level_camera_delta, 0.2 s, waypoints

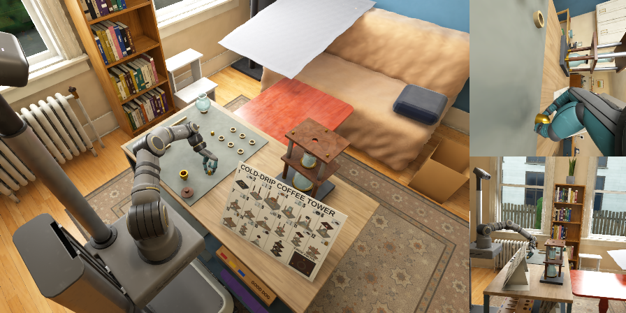R -127 1018 792, -10 81 -57, 99 1 -16, 7, tips 14 25 104, 13 50 106, 5 38 53. Base. Camera 1063, -1 75 66, 100 1 0

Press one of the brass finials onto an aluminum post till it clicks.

R498513500500500501493t501518494i503482493m500500500 B500500500
